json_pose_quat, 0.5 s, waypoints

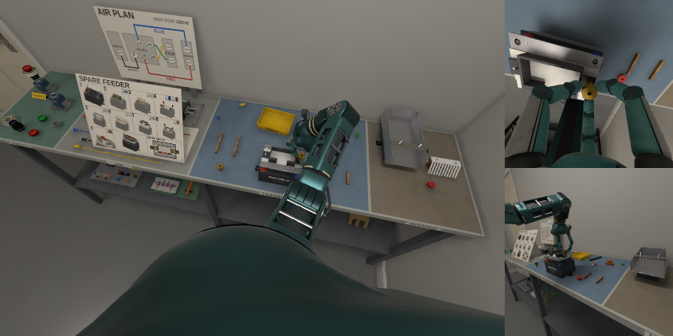R 525 -255 1008, 0 0 -100, -61 -79 0, 26, tips 0 -22 152, 19 11 153, -18 10 153. Base. Camera 97 -11 1688, 51 -8 -86, -16 -99 0
{"arm": {"position": [0.525, -0.255, 1.008], "rotation": [0.001, 0.947, -0.322, 0.000], "gripper": 0.026, "thumb": [0.000, -0.022, 0.152], "index": [0.019, 0.011, 0.153], "middle": [-0.018, 0.010, 0.153]}, "base": [0.000, 0.000, 0.000]}

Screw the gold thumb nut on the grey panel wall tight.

{"arm": {"position": [0.525, -0.255, 1.009], "rotation": [0.001, 0.970, -0.243, 0.002], "gripper": 0.005, "thumb": [0.000, -0.012, 0.148], "index": [0.006, 0.003, 0.146], "middle": [-0.005, 0.003, 0.146]}}
